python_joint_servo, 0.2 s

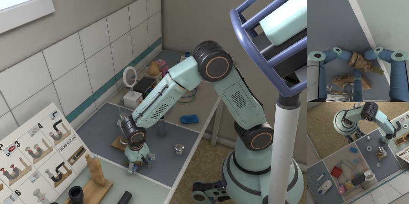R joints -20 16 111 -20 45 20, 409 108 14, 4 -17 -98, 97 25 0, 32, tips 0 -24 131, 22 11 133, -21 11 131. Torso joints 147. Base. Camera 198 724 855, 17 -77 -62, -98 -19 -3
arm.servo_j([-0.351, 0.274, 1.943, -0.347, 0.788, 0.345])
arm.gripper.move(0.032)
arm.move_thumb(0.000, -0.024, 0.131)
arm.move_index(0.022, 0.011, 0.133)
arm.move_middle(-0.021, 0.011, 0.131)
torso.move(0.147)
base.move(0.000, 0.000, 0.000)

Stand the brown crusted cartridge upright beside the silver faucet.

arm.servo_j([-0.368, 0.250, 1.987, -0.366, 0.740, 0.234])
arm.gripper.move(0.017)
arm.move_thumb(0.000, -0.022, 0.130)
arm.move_index(0.014, 0.009, 0.128)
arm.move_middle(-0.015, 0.009, 0.129)
